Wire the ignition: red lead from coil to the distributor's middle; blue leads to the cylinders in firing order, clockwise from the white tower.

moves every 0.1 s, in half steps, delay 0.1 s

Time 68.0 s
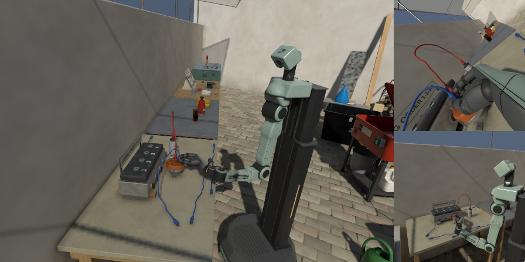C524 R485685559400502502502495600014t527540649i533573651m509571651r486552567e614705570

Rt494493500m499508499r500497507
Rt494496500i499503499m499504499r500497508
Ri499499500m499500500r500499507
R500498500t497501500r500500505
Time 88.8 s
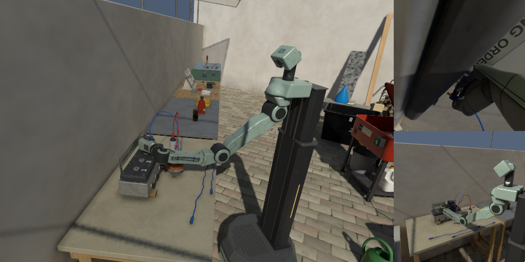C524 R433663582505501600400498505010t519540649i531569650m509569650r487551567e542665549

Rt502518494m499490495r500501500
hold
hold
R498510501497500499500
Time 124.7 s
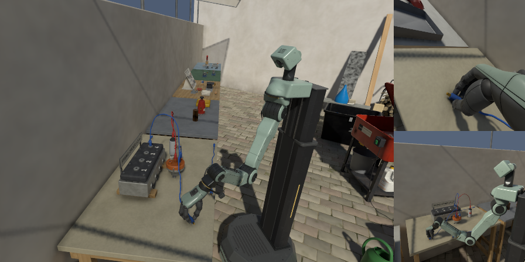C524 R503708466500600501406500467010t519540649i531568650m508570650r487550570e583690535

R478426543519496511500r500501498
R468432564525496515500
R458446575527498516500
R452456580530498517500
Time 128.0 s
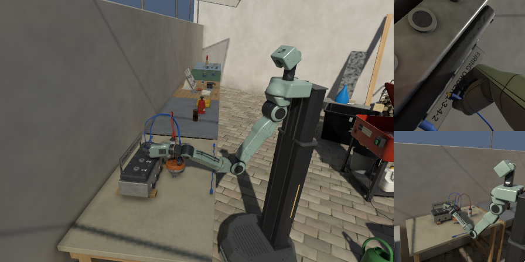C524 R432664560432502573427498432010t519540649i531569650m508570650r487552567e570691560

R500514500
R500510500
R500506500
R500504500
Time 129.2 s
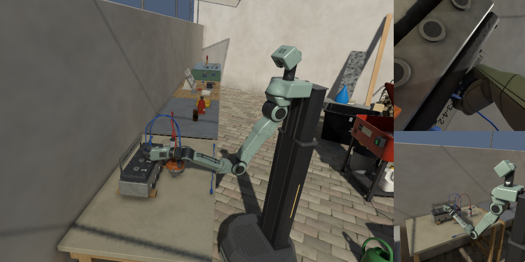C524 R433669560431502573427498431009t519541649i531569650m509570649r487552567e572692561

R502522504t505539482i496480491
R500520504
hold
hold
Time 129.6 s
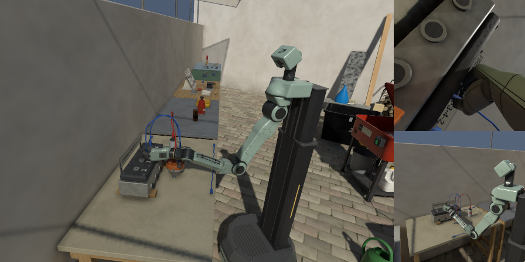C524 R433669560431501573427498431009t519541649i531569650m509570649r487552567e572693561

R501526506t506540481i496479491
R501534506t506541480i496478490m498481490
R501530506
R499526507
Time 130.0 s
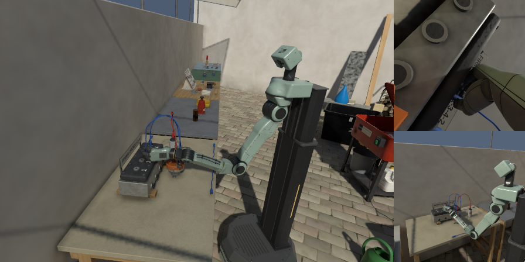C524 R433670560431501573427497431009t517542648i530569650m510570649r487552567e572693561

hold
hold
R501510502t507538482i497479491m496481491
R500500500t505527489i498485494m497487494
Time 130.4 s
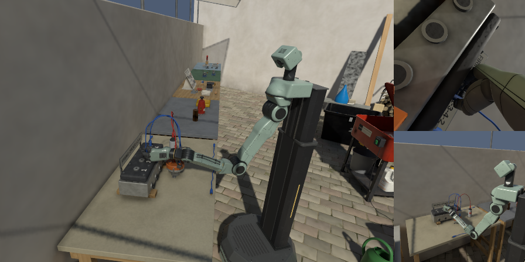C524 R433670560431501573427497431009t517542648i530569650m511571650r487552567e572693561

R500498500t501510497i499495498m499495498
Rt499500500i499500500m501500500
Rt499500500i499501500
Rt499500500i499501500m500501500
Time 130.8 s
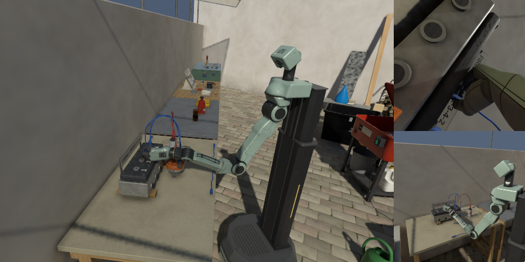C524 R433669560432503573427498432012t518540649i531571651m512572650r487552567e572693561

R500500500t499500499
Rt499498499i500502499m500503499
Rt500494499i500506499m499506499r500498503
Rt502494500i500507499m498506500r500497507
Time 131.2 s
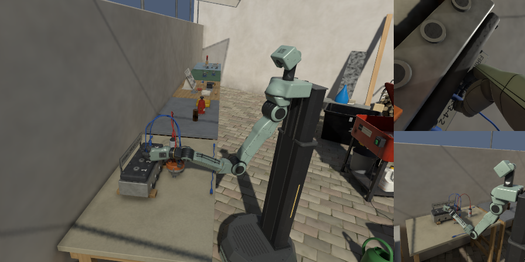C524 R433669560432503573427499432016t517538648i530573650m511574649r487552568e572692561

Rt502497500i500504500m497503500r500497508
Rm498500500r500499507
Rt501501500m499499500r500500505
R500498500
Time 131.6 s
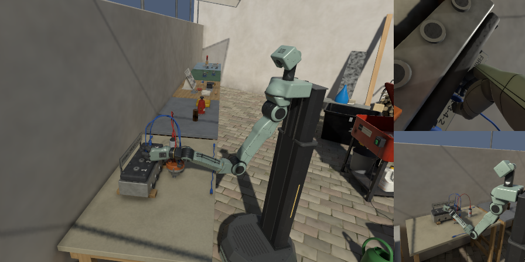C524 R433669560432503573427499432025t519534648i530578650m509578649r487549577e572692561

R496492502496500506500r500500502
R495486503492500511500
R493484503493500508500
R492482502
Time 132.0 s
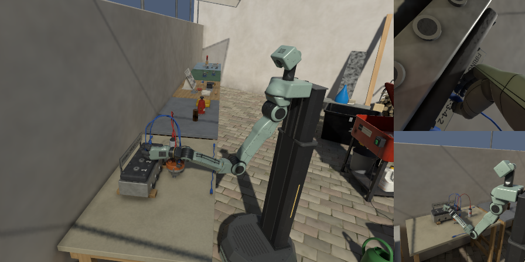C524 R432667560432503573427493432024t519535648i530578650m508578649r487549579e572692561

R496488500
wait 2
Ri500499500m500499500
Rt500504500i500496500m500496500
hold
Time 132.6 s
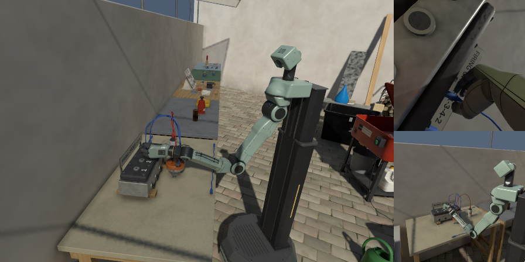C524 R431665560432503573427492432024t519535648i530578650m508577649r487549579e570692561

Ri500495500m500496500
Rt500498500i500495500m500496500
Ri500495500m500496500
Ri500495500m500496500
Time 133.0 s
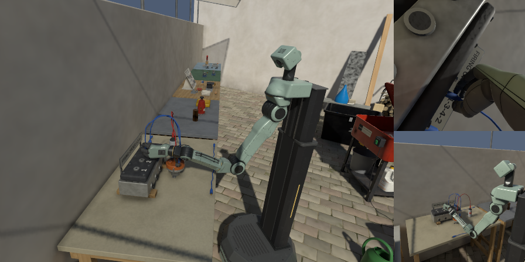C524 R431665561432503573427492432016t519537648i530572650m508572649r487549579e570692561

Ri500495500m500496500
Ri500495500m500496500
Ri500499499m500495500
Ri500500499m500495500
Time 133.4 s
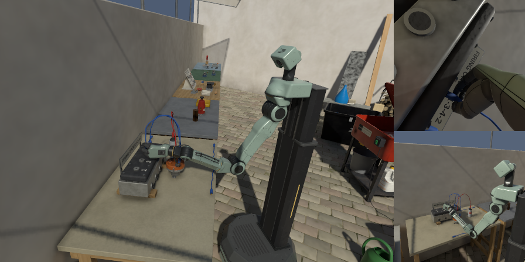C524 R431665560432503573427492432013t519535648i531567650m508567650r487549579e570692561

Rt501503500i500498500m499500500
Rt501507499i499495499m499500499r500500499
Rt501510498i499493498m500498498r500500496
Rt501508498i499494498m500498499
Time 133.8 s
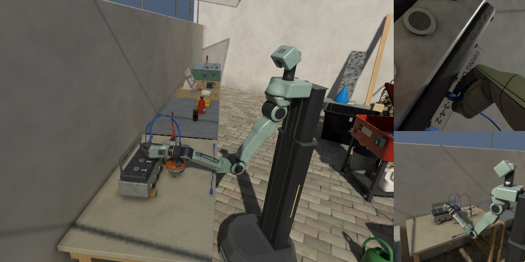C524 R431665560432503573427492432010t519536649i531566650m508565649r487549579e570692561

Rr500500496
Rr500500497
Rt501508498i499494498m500498499r500500497
Rr500501497
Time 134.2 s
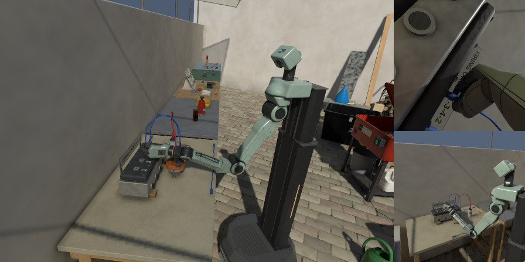C524 R431665560432503573427492432009t519537648i531566650m508564649r487549574e570692561

Rt501511497i498492497m500496498r500501497
R501504502t503522493i497487495m499491496
R501510502t504533487i496481492m499486493r500501498
R503518501t505537484i495479491m498485491r500501498
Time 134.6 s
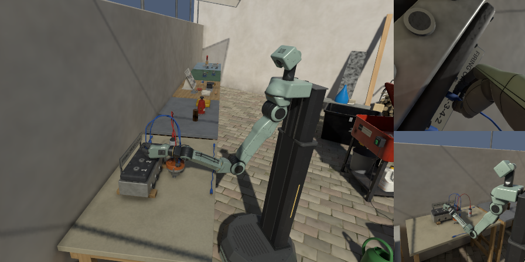C524 R431665560432502573427492432007t519538648i531566650m508563649r487550571e570692561

R503526501t506542481i494477490m498483490
Rt507546477i493474488m495481489r500501498
R498522501t508548475i495472486m496479488
Rt509548475i495471486
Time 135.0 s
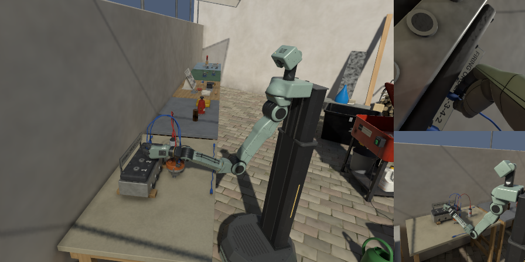C524 R432666561432501573427491432005t517539648i529566651m508562648r487551568e571692561

Ri493471486m497478487
hold
R499520503
Rt509549475i492470486m497478487
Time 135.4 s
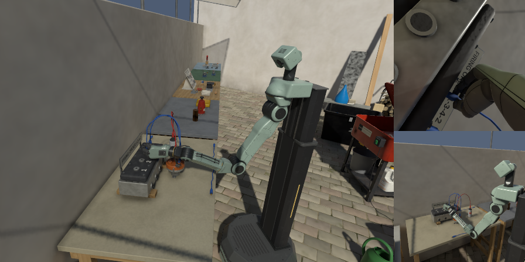C524 R432666560431501573427491432005t517539648i531565651m508561649r487551567e571692561

hold
R499524503
R497528504t509551474m497477486
R498534505500500496500
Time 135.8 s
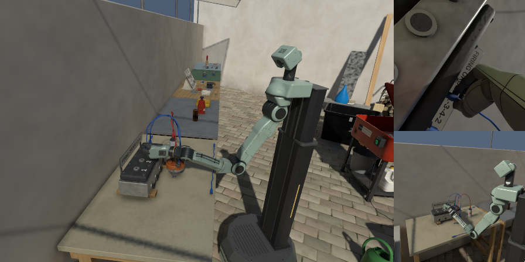C524 R432666560431501573428491432005t517539648i531564651m508561649r487551567e571692561

R497540508
R495542509i491469485m497476485
R496540511
R500538509
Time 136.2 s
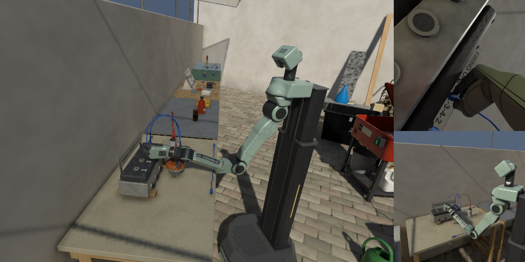C524 R432667561431501572428491431004t517540648i532565652m508561650r487551567e571692561

R504532505
R506532499
R507532497
R505532497
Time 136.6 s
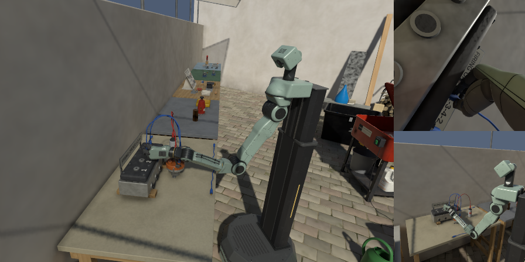C524 R432667561431501572428491431004t517540648i532565652m508562650r487551567e572692561

R502532499
R500534500
R498534501
R498532501
R500530500
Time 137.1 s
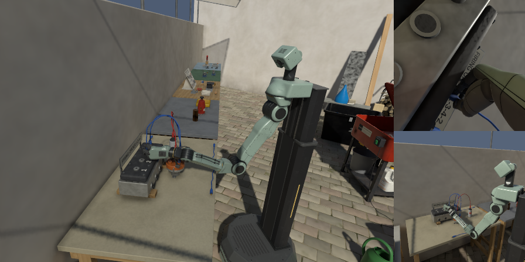C524 R432667561431501572428491431004t517540648i532565652m508561650r487551567e571692561

R500528500
hold
hold
R500520500t509549476i490470486m497476486
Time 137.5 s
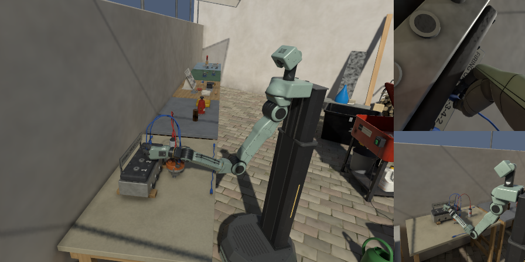C524 R432667560431501573428491431004t517540648i532565652m508561650r487551567e571692561

R500512500t507543481i492473488m497479488
R501502502t506537485i493477490m498482490r500501499
R501494502t505531489i494481492m498486492
R501492502t504526492i496483494m498488494
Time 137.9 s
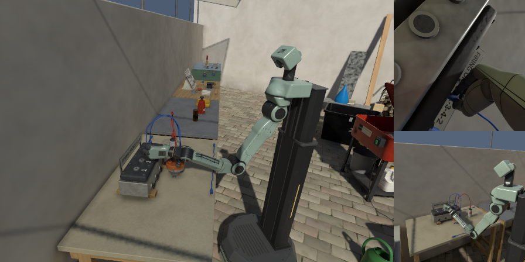C524 R431667560431502573427492432005t518539649i530565652m508561650r487552567e571692561

Rt503522494i498485495m500490495
Rt502517496i498487496m501492497
Rt502517496i497488496m500493497
Rt501518495m498492496
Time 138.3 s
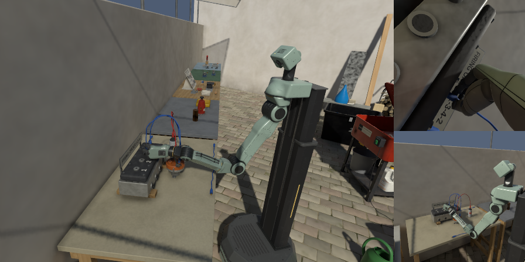C524 R431666560431503573427492432007t519537650i533564651m509561651r487552567e571692561

Rt501517495i496490496m499494496r500499501
R503498501t501510497i498499499m500503498r500498505
R503500501t500500499i499509500m500513499r500498507
Rt500496499i500513499m499516499r500496509
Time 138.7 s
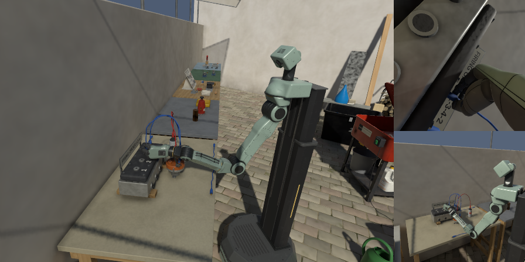C524 R431666561432503573427492432008t519538649i532567652m509564650r487551570e571692561

R506498490t500494499i500513498m500514499r500498508
R521496475t500496500i499508499m500507500r500499506
R539482460497500499500i499502499
R552458451488502499500
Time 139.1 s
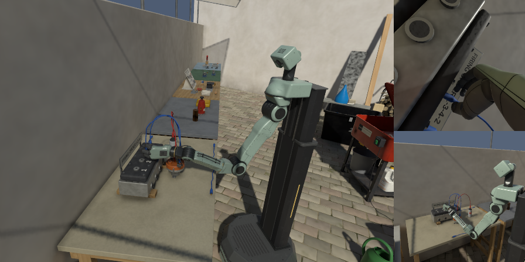C524 R435665557431503573427492432027t519533648i531580650m508579649r487548579e572692560

R562456453480506496500i500499500
R573482463470508492500
R577512475464508490500
R572528484464510490500
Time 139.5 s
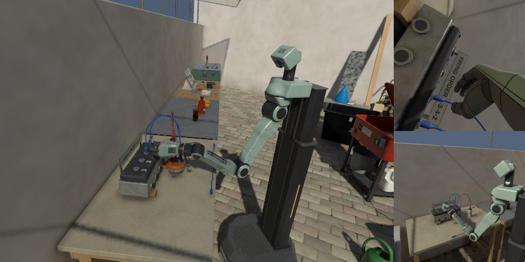C524 R449660548434518573425483436027t519533649i531579650m508579650r487548580e576694556

R563538488464510490500
R555542490464510490500
R549546490464512490500
R541550489464512490500
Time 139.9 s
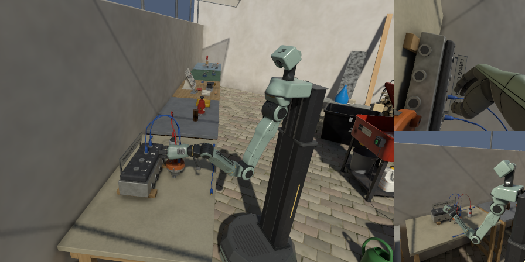C524 R463668545441542569419473447027t519533649i531579650m508579650r487548580e584697556

R535552490464510488500
R531556490464510488500
R527556492465512488500
R526556490465510488500
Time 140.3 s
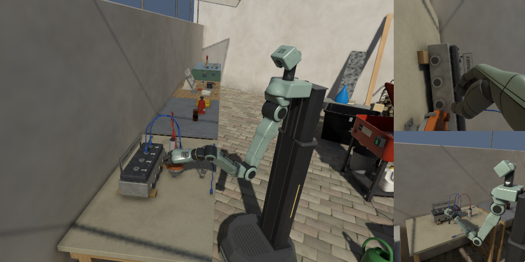C524 R471681543450564559413468462027t519533649i531579650m508579650r487548580e588699557

R531552490467510487500
R541546488466510485500
R550536485466510485500
R559524484468512484500
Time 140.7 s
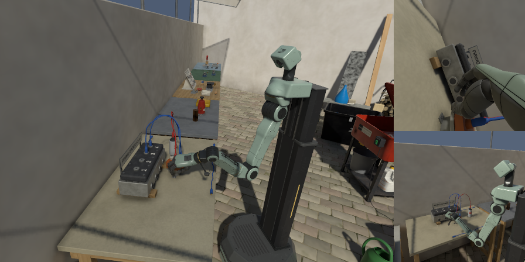C524 R480693539462582543408469477027t519533649i531579650m508579650r487548580e592700559

R565514483467512482500
R569504483467512482500
R576496484471512481500
R582490481472512478500
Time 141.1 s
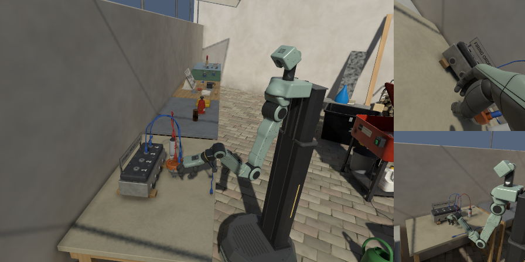C524 R495696535476594524403477492027t519533649i531579650m508579650r487548580e596702560

R587488479472512478500
R591490477474512477500
R587496479479510479500
R574504483485508483500
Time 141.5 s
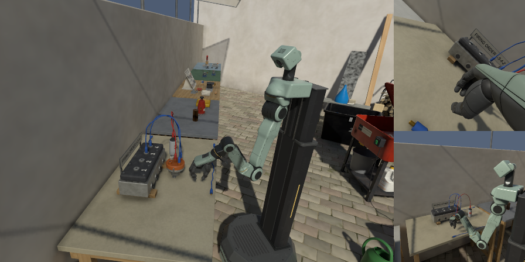C524 R515694530492600506400492504027t519533649i531579650m508579650r487548580e599702561

R553512486490506487500
R529520491
R510522498498500496500
R502512499
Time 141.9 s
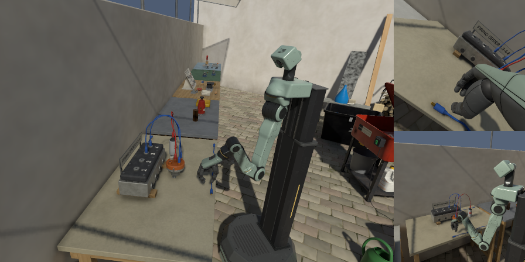C524 R525698527499600500400499508027t519533649i531579650m508579650r487548580e603703562

hold
hold
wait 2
R508514494502502499500
R517528485
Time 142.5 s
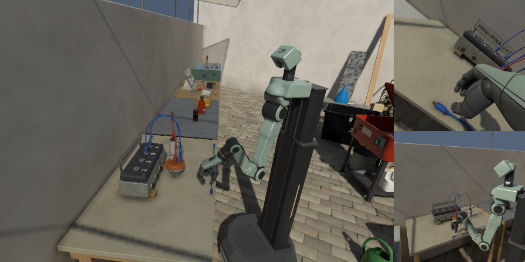C524 R525698527500600500400500508027t519533649i531579650m508579650r487548580e604704563

R522536481500502500500
R520536482500502500500
R515536489500502500500
R508532494500502500500
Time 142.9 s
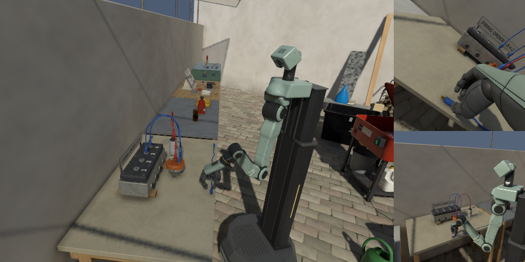C524 R530705523500600500400500509027t519533649i531579650m508579650r487548580e610705566

R504524498
R502516499
R500510500
hold
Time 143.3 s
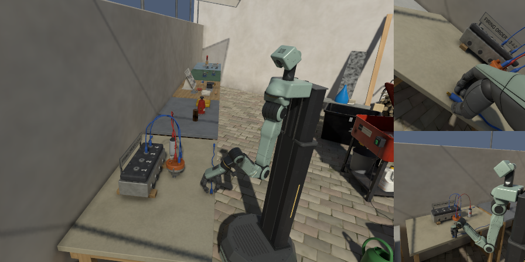C524 R531711523500600500401500510027t519533649i531579650m508579650r487548580e613705568

hold
Rt500502500i500499500m500499500
Rt500505500i500496500m500496500
Rt500506500
Rt500507499i500495500m500495500
